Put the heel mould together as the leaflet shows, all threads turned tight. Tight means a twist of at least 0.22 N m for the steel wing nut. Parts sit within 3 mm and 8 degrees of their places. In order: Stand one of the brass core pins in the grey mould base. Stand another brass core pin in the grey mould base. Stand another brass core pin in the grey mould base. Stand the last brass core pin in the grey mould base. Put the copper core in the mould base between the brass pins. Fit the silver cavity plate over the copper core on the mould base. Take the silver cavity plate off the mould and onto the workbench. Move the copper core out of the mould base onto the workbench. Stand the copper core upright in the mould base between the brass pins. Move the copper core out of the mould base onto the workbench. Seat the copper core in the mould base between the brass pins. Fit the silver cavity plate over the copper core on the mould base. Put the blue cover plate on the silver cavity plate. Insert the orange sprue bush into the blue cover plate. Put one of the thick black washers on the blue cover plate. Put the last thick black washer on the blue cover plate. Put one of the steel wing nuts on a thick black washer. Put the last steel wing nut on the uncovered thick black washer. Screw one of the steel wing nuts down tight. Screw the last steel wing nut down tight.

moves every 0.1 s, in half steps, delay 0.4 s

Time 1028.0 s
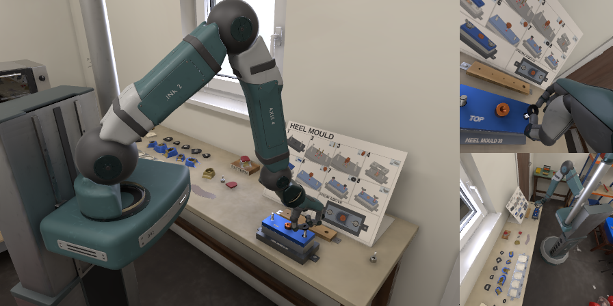C527 R551654433500600500595500532008t517530606i518563607m506544569e500517412

R500504496508514501500
R500504496508512503500
R500504496
R500506498502502500500
hold
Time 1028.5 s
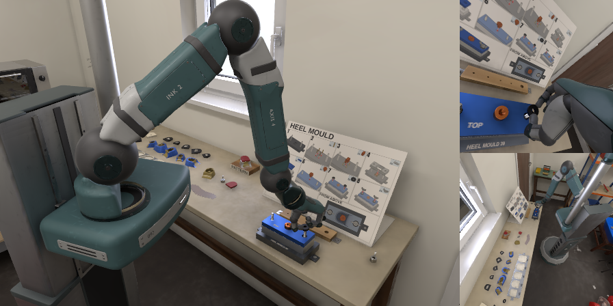C527 R551654433499600507597500523008t517530606i518563607m506544569e500518411

hold
R500496500
R500492500
hold
R500498498
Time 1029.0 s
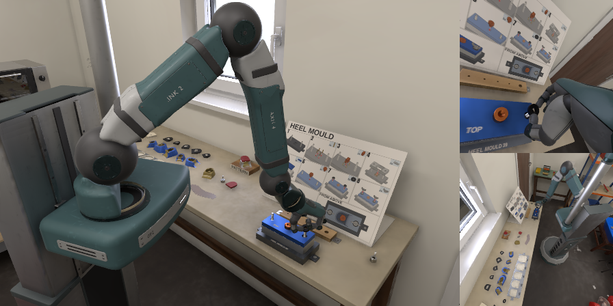C527 R551655432498599510599500517008t517530606i518562607m506544569e501519411

hold
R500498500
hold
R498502500
R498504498
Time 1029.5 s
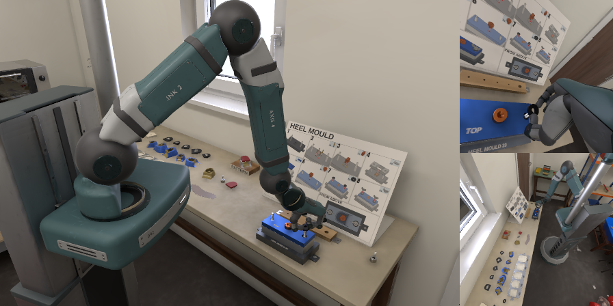C527 R551654432498599510599500517008t517530606i518562607m506544569e501518411

R500506498
R500506500
R500504500
hold
hold
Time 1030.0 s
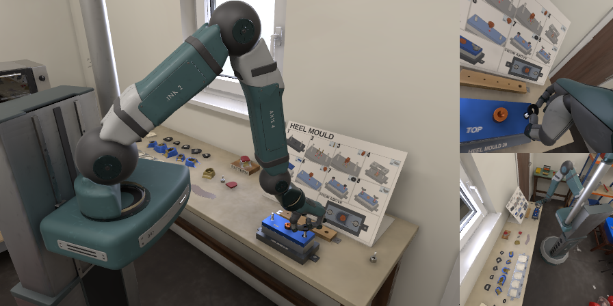C527 R551655432498599510599500517008t517530606i518563607m506544569e501518411

hold
R500506500
R500514500
R500516500
R500516500t501501500
R500516500
